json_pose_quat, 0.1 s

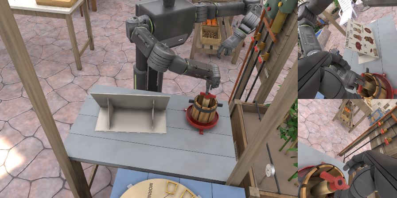R 402 70 1001, 5 -3 -100, -51 86 -5, 42, tips 13 12 105, 21 66 106, 5 66 106, -8 34 55, -18 33 50. L 362 165 1178, 0 0 -100, 7 100 0, 52, tips 13 -6 105, 20 -71 105, 6 -71 105, -8 -34 56, -18 -33 50. Base. Camera 1026 -733 1837, -60 40 -69, 52 85 3
{"right": {"position": [0.402, 0.070, 1.001], "rotation": [0.020, -0.263, 0.964, -0.019], "gripper": 0.042, "thumb": [0.013, 0.012, 0.105], "index": [0.021, 0.066, 0.106], "middle": [0.005, 0.066, 0.106], "ring": [-0.008, 0.034, 0.055], "little": [-0.018, 0.033, 0.050]}, "left": {"position": [0.362, 0.165, 1.178], "rotation": [0.001, 0.034, 0.999, 0.001], "gripper": 0.052, "thumb": [0.013, -0.006, 0.105], "index": [0.020, -0.071, 0.105], "middle": [0.006, -0.071, 0.105], "ring": [-0.008, -0.034, 0.056], "little": [-0.018, -0.033, 0.050]}, "base": [0.000, 0.000, 0.000]}

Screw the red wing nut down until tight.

{"right": {"position": [0.412, 0.041, 1.018], "rotation": [0.019, -0.263, 0.964, -0.019], "index": [0.020, 0.066, 0.106], "ring": [-0.008, 0.034, 0.054]}, "left": {"ring": [-0.008, -0.034, 0.055], "little": [-0.017, -0.033, 0.050]}}
